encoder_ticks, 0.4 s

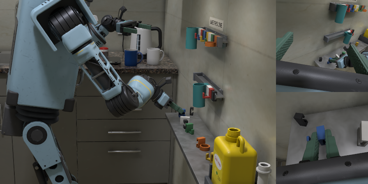R joints 43 11 -64 87 -19 -74 -105, 539 -51 42, 81 -11 -58, -14 -99 1, 14. L joints 21 39 13 121 -82 58 -40, 456 264 369, 59 -80 -7, -80 -59 -9, 110. Torso joints 503. Base. Camera -166 -1626 572, 30 92 -25, 95 -30 2
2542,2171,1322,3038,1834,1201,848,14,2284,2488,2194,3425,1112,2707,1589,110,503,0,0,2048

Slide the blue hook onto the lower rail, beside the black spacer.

2509,2355,1338,3279,1920,1211,771,0,2284,2488,2195,3424,1113,2707,1588,110,503,0,0,2048
